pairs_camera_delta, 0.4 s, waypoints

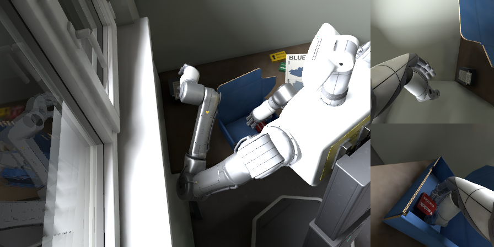R 350 -1 1816, 2 35 94, -91 40 -13, 47, tips 13 17 134, 25 80 135, 7 80 136, -12 75 132. L -9 -171 1577, -43 11 90, -40 87 -30, 40, tips 14 -23 134, 25 -79 135, 6 -79 136, -11 -79 131. Base. Camera 2373, -15 -55 -82

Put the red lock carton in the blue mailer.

R: position x=+0 y=+0 z=-1 grip=+1 thumb thumb_x=+0 thumb_y=-1 thumb_z=+0 index index_x=+0 index_y=+1 index_z=+0 middle middle_x=+0 middle_y=+1 middle_z=+0 ring ring_x=+0 ring_y=+1 ring_z=+0 | L: position x=+0 y=+0 z=+0 grip=+1 thumb thumb_x=+0 thumb_y=+0 thumb_z=+0 index index_x=+0 index_y=+0 index_z=+0 middle middle_x=+0 middle_y=+1 middle_z=+0 ring ring_x=+0 ring_y=+0 ring_z=+0 | base forward=+0 left=+0 turn_left=+0.0
